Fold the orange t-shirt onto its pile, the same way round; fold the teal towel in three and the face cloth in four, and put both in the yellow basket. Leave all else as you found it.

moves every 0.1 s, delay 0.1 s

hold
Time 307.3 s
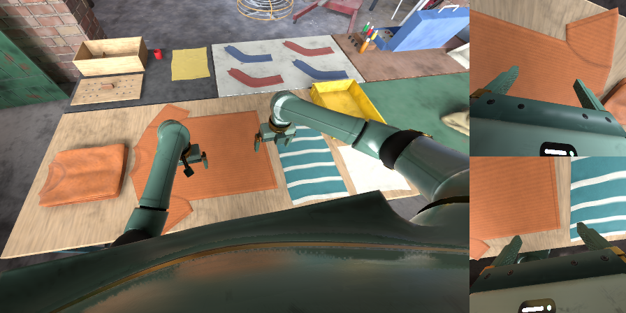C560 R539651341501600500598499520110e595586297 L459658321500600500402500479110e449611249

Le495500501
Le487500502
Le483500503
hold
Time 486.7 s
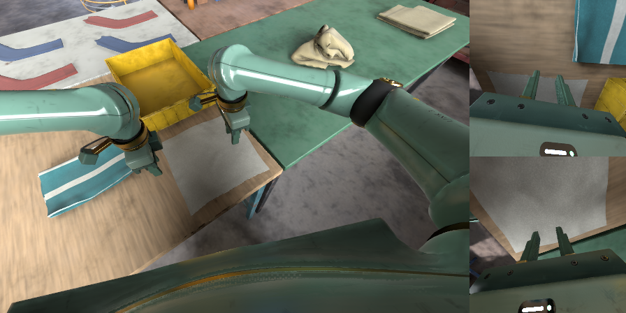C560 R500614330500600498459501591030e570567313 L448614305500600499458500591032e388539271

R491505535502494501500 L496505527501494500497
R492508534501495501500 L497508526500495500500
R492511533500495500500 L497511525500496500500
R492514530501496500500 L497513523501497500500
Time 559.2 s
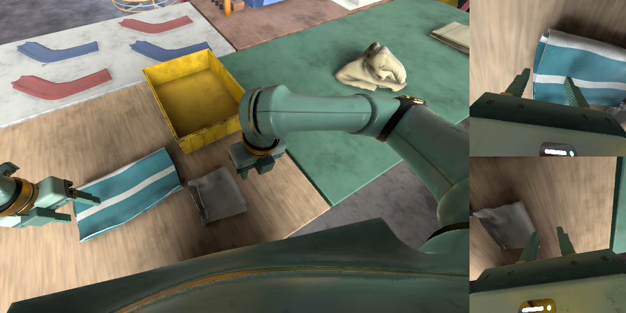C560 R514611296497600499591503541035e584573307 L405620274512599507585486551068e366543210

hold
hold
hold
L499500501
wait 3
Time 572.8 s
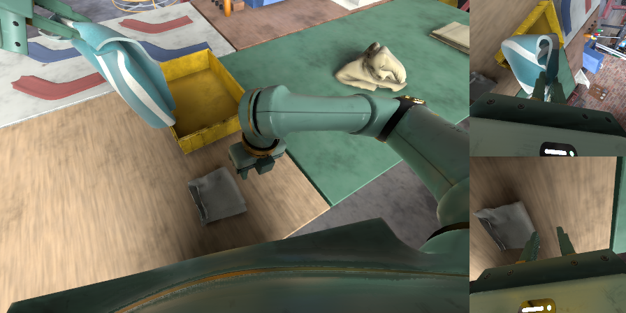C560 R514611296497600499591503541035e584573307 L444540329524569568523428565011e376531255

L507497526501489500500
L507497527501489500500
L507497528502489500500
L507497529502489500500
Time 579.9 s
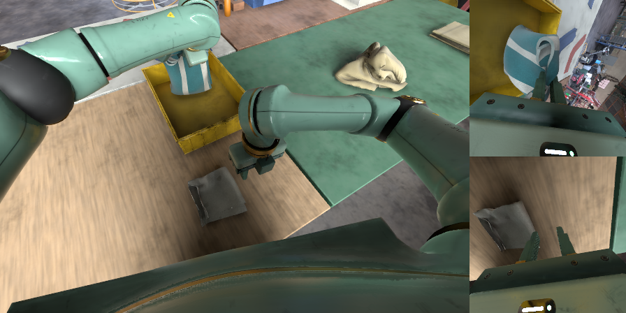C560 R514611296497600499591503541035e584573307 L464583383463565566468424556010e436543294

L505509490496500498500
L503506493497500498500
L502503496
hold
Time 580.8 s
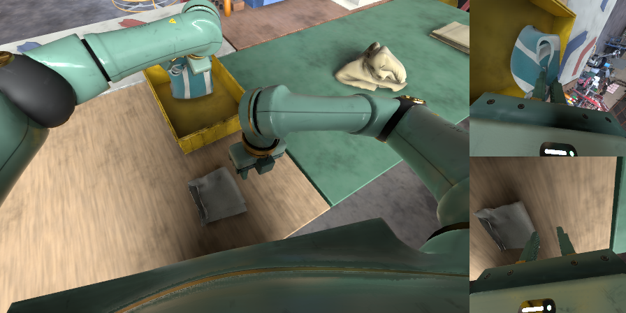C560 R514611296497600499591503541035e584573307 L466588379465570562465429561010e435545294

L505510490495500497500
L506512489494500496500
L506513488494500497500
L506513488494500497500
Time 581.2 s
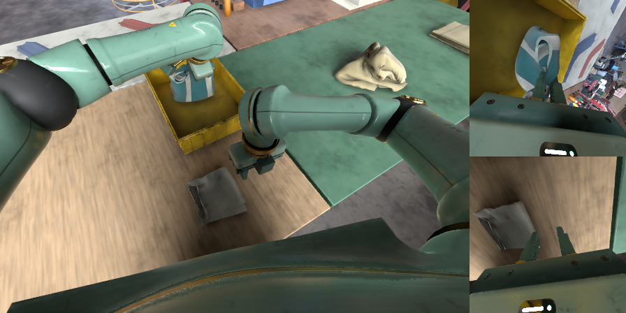C560 R514611296497600499591503541035e584573307 L469593375468577556462436567010e435547294

L506513488494500496500
L506513489493500496500
L506513489493500497500
L506513489494500497500
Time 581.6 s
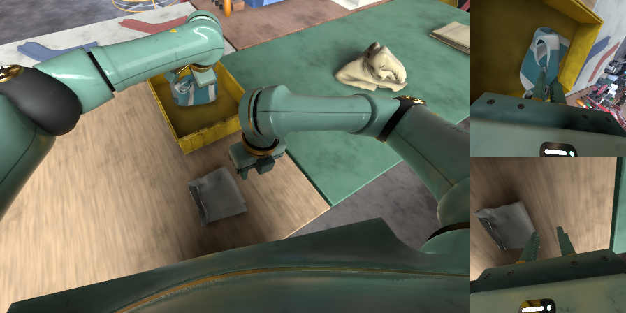C560 R514611296497600499591503541035e584573307 L471598371472582550460443571010e435549293

L506512489494500496500
L506512489494500496500
L506512489493500496500
L506512490494500497500
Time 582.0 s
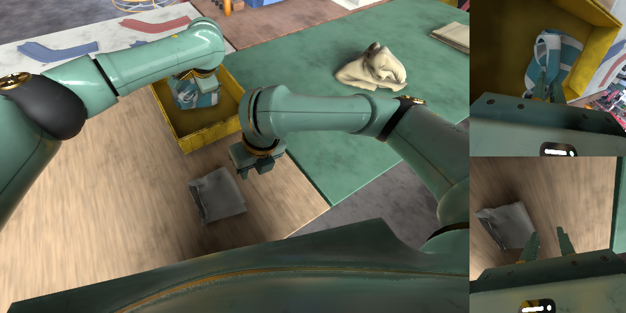C560 R514611296497600499591503541035e584573307 L473603366476587543457451576010e435551293

L505512490494500497500
L505512490494500497500
L506512490493500496500
L506512490494500496500
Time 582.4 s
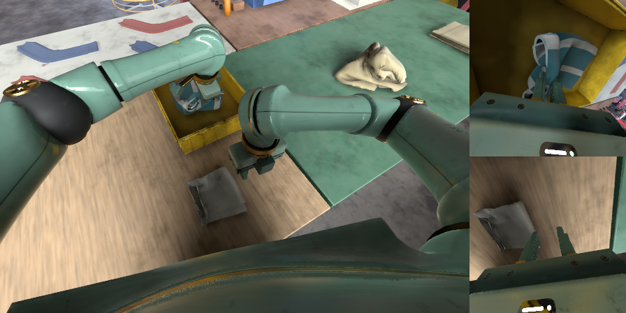C560 R514611296497600499591503541035e584573307 L475609362480592535455460580010e436554293

L505512490494500496500
L504512490494500497500
L505512491494500497500
L505511492495500497500
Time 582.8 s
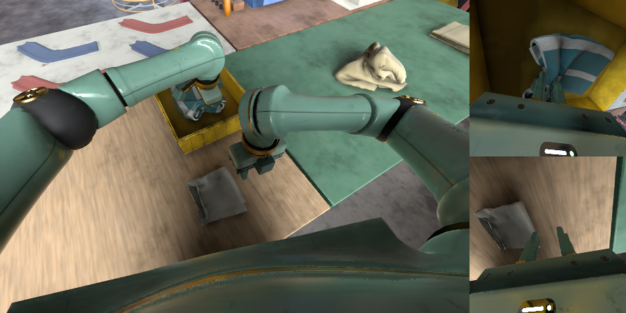C560 R514611296497600499591503541035e584573307 L478614359485595527453469583010e436557292

L504510493495500497500
L503508493496500498500
L502507494497500498495
L502506496498500498500
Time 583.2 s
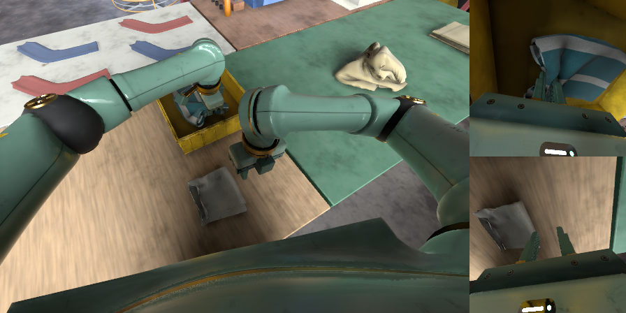C560 R514611296497600499591503541035e584573307 L479618356488597521452476584010e437559292

L501504497498500499500
L501502498
hold
hold
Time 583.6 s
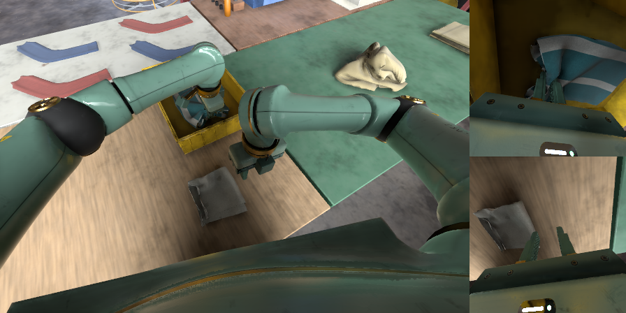C560 R514611296497600499591503541035e584573307 L480620355489598519452478585009e437559291

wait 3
L500501500
L500503500500499499500
hold
L500502499
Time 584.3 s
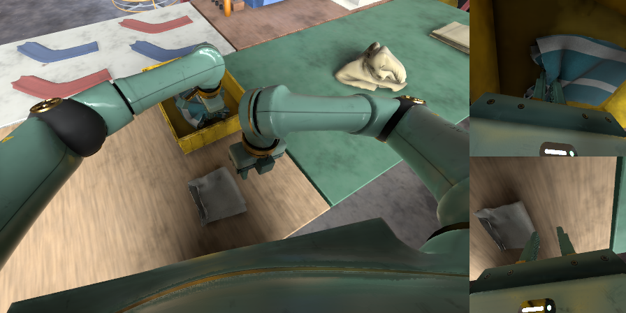C560 R514611296497600499591503541035e584573307 L480621355490598519451478584009e437560291

L501502497498500499500
L502501496496500499510
L503501495496500498509
L503500494496500498509
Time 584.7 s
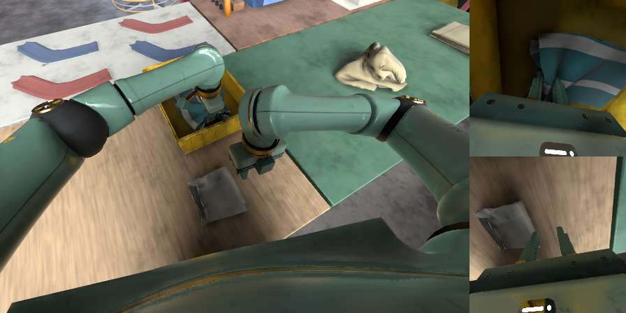C560 R514611296497600499591503541035e584573307 L480621354491598516451482585018e438560291

L503500494496500497500
L503500494495500497511
L503500494495500498500e502497501
L503499494496500498510e501496501
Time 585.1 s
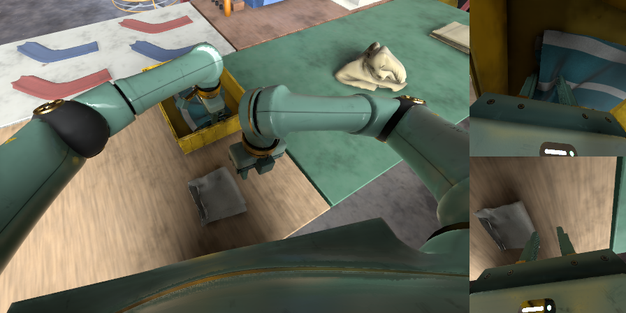C560 R514611296497600499591503541035e584573307 L482621352495599509450489586038e438560291

L503499495497500498500
L502499495497500498508
L502499497
L501498499499500499500
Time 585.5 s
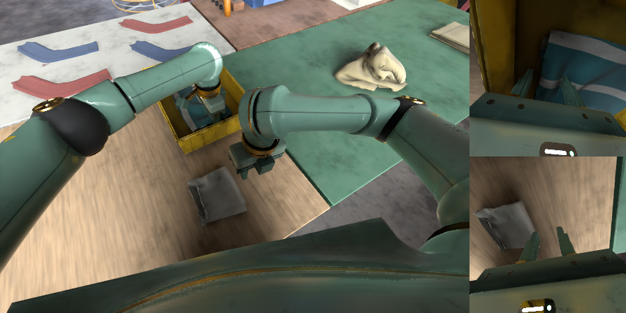C560 R514611296497600499591503541035e584573307 L483621350497600505450494586056e439560292

L500496500499500499500
L499492501
L499487501499500500500
L499482502
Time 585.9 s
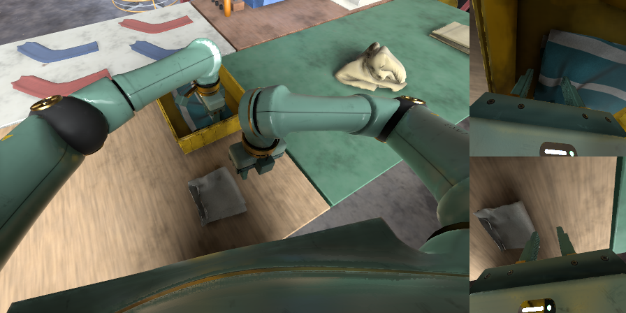C560 R514611296497600499591503541035e584573307 L482618350498600504450495587056e439558292

L498477503
L497474504
L496472505
L496473506
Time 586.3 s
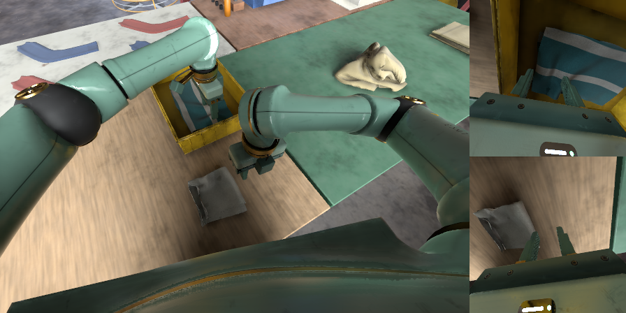C560 R514611296497600499591503541035e584573307 L481608352498600504450495587056e438553293

L497477505
L498482504
L499490502
hold
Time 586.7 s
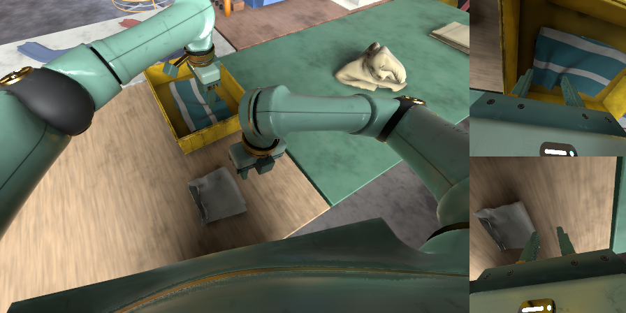C560 R514611296497600499591503541035e584573307 L480601354498600504450496587056e439548294

L500499499
hold
hold
L500500501501500499500
L501500504501501497500
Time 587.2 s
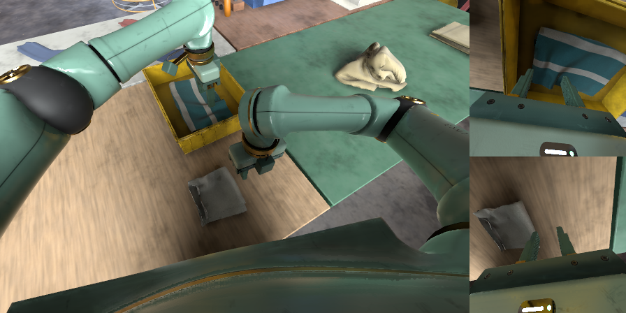C560 R514611296497600499591503541035e584573307 L480601354498600504450495587056e438548294

L502502506502501495500
L504503507503502493500
L504505508503502492500
L505507509503502492500
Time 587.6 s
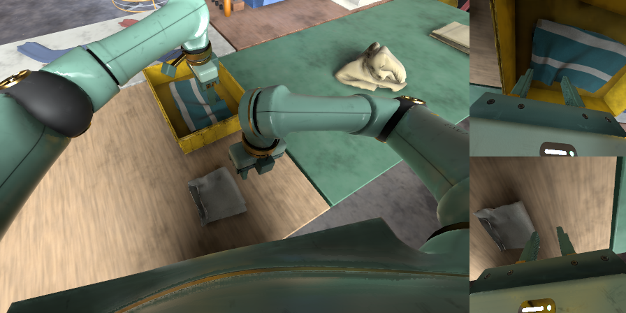C560 R514611296497600499591503541035e584573307 L482602357507599507452497588056e437551293

L506509509503502492500
L506510509503502492500
L506511509503502492500
L505512509503502492500
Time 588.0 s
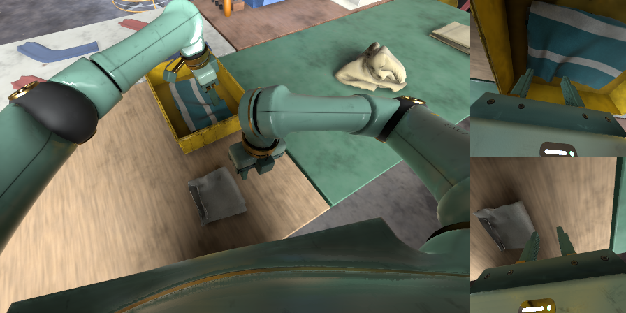C560 R514611296497600499591503541035e584573307 L484606361519598511454499589056e438554293

L506513508503502493500
L506514508502501495500
L506517508
L505519508501500499500
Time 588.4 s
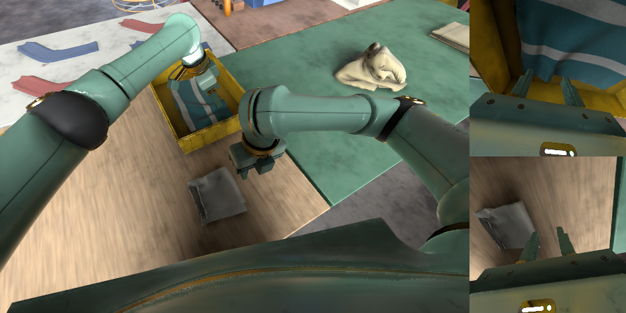C560 R514611296497600499591503541035e584573307 L486613365526596512456501590056e442557292

L504516507
L502512505
L501506502
L501502500
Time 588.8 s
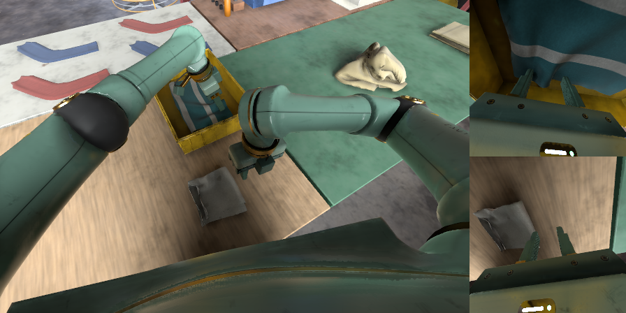C560 R514611296497600499591503541035e584573307 L487618367527596513456500590056e449558292

hold
hold
L500501499
L501504500
L501506500
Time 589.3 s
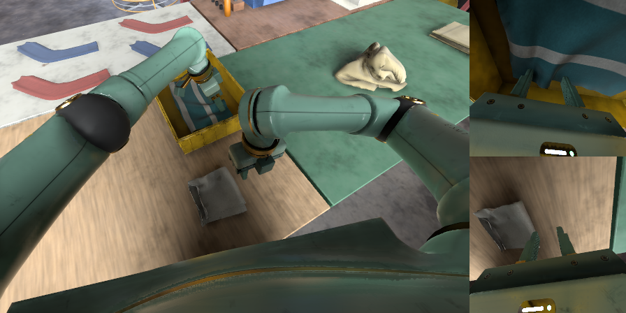C560 R514611296497600499591503541035e584573307 L488619367527596513456500590056e449558292

L501504500
hold
L500501500
hold
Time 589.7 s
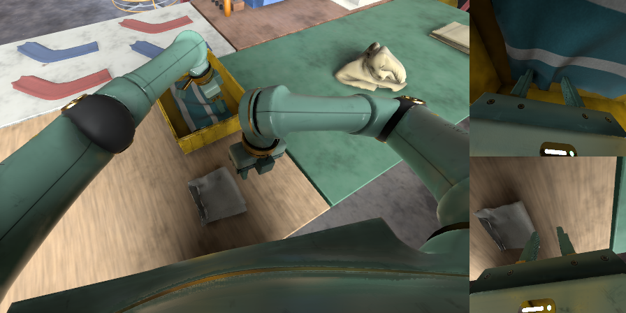C560 R514611296497600499591503541035e584573307 L488621367527595513456500590056e451558292

L501502500
hold
hold
L500500499500500500507
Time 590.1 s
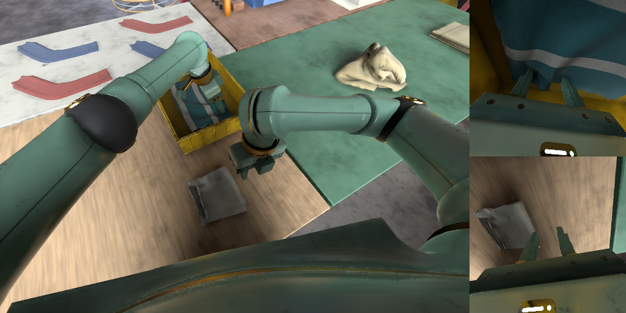C560 R514611296497600499591503541035e584573307 L488621367527596513456500590056e452558292

hold
L500501500
L501501500
L501501500500500500505
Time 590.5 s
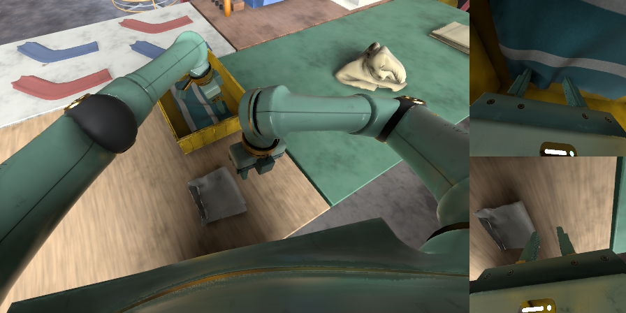C560 R514611296497600499591503541035e584573307 L488621367527596513456500590063e452558292

hold
L500500499501500500505
L500500499
L500501499500500500506
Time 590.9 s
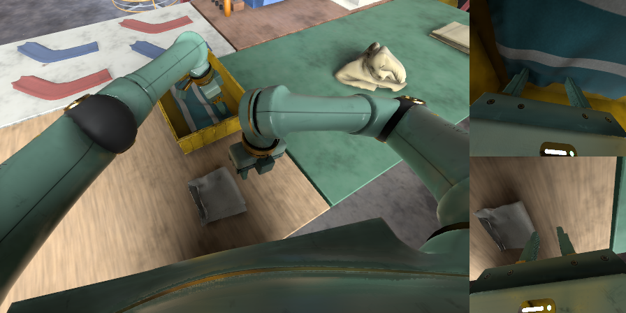C560 R514611296497600499591503541035e584573307 L488621367527595514456499590072e451559292

hold
L501501500
hold
L500500500500500500505
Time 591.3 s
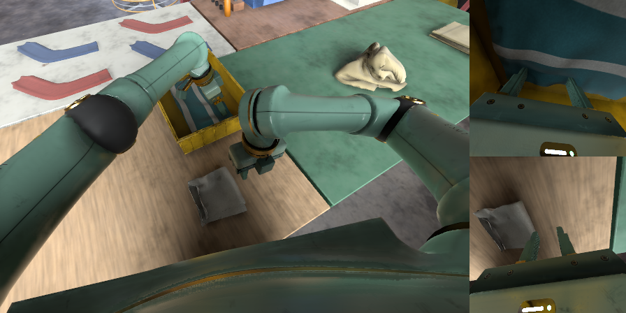C560 R514611296497600499591503541035e584573307 L488621367527596513456500590078e452558292

hold
L501501500500500500506
hold
hold
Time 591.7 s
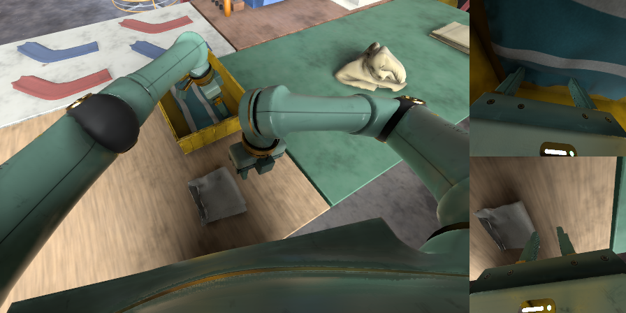C560 R514611296497600499591503541035e584573307 L488621367527596513456500590087e453557292

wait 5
L500498499
R499500499 L499495499
R498500499 L498492499
R497499499 L497488499
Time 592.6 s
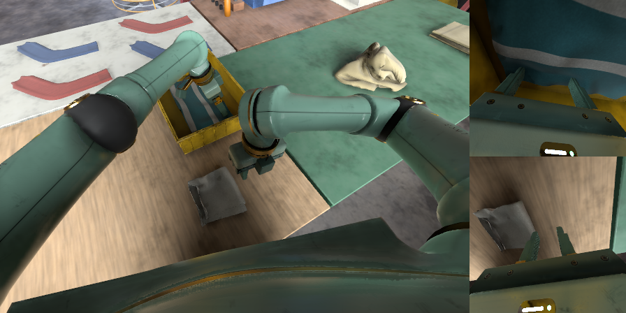C560 R513611296497600499591503541035e584573307 L488620367526596513456500590088e450558292

R497499499 L496484498
R497500498 L495482497
R496500498500499501500 L494479496
R495500498 L493477494500500501500
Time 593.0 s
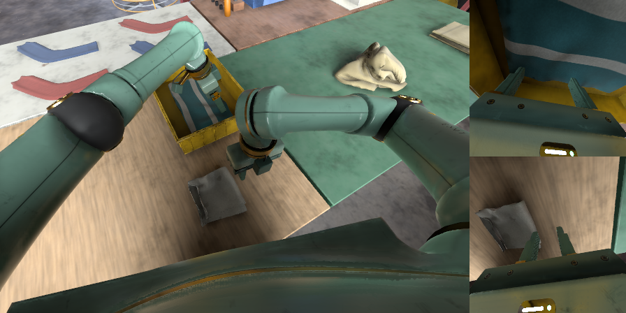C560 R512611295497600499591503541035e583573308 L486614366526596513456500590088e443557292

R495500499 L491474491499500503500
R495501498 L490473487498500505500
R495501498 L489471483497500505500
R495501498500499501500 L489471480497500506500
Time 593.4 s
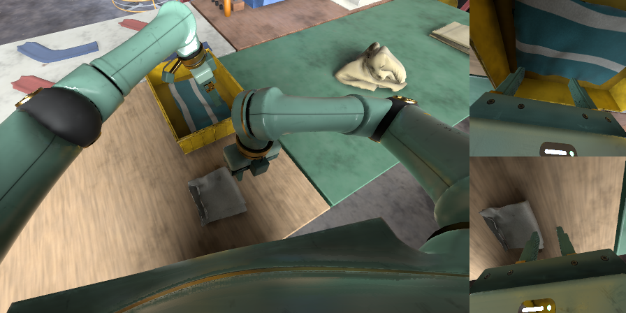C560 R510612295497600498591504542035e581574308 L482603362522597512456499590088e434554292

R495500498 L487474477497500506500
R495501497499499501500 L486479475497500506500
R494502498 L483484473497501505500e474488497
R494502498 L482489472497502504500
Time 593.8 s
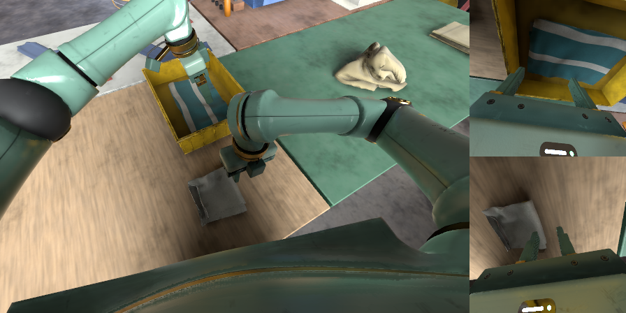C560 R508612294495600498590505543035e579575308 L477593353514599509456498590088e424550291

R495502498500499501500 L478491470497502504500
R495502498500499501497 L475492467497502504500
R495502498 L472492464497502503500
R495502498500499500500 L470493461497502503500
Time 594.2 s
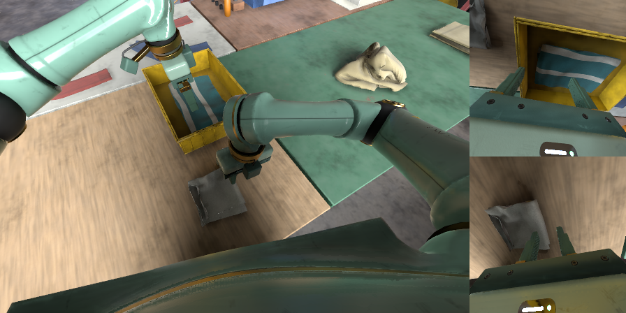C560 R506613294495600497590506544032e577576308 L468589340509599507458498591088e410547286

R496502498500499501500 L468495460497501503500
R497502498 L468495459497501504500
R497503498 L467496458496502504500
R497504499 L467497457496502503500
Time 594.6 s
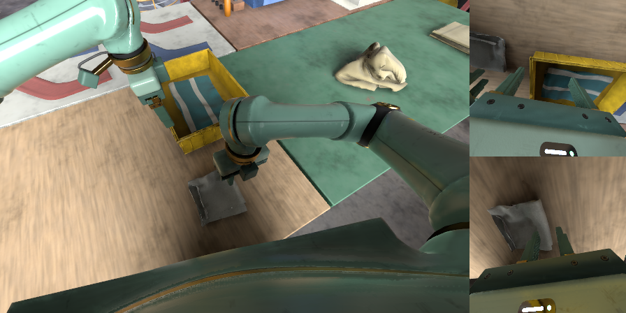C560 R504614293494600497589507544032e576577307 L455587324504600504460498592088e394543277

R497504499e497507496 L468498458497502503500
R497504499 L469499458498502503500
R498504498 L470500458498503502500
R498505498 L471501458498504501500
